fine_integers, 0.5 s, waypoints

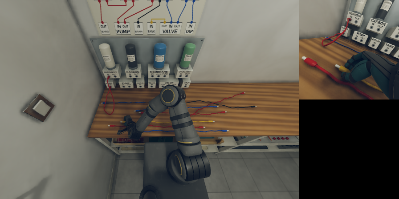R 346 343 834, 17 47 -86, 98 1 20, 17, tips 15 26 104, 20 56 106, 5 56 105. Base. Head 0 52. Camera 14 158 1537, 62 0 -79, 0 -100 0
34569,34344,83383,-19490,-20752,-7057,1714,1454,2650,10396,2035,5624,10570,519,5624,10527,0,0,0,-8,9091

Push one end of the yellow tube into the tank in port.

34545,34325,83028,-19494,-20760,-7025,946,1298,2857,10474,2039,4938,10573,521,5009,10540,-1,-9,1,-11,9090
